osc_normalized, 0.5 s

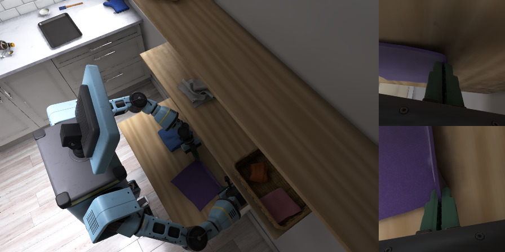R 510 -314 842, 1 52 -86, 100 5 4, 3. L 495 -78 837, 4 -67 -75, 100 -2 7, 2. Base. Camera 158 -553 2236, 26 43 -87, 85 -53 -1

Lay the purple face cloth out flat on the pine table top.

[0.211, 0.028, -0.081, -0.109, -0.055, 0.094, 1.00, 0.120, 0.016, -0.066, 0.022, 0.017, 0.078, 1.00, 0.000, 0.000, 0.000]
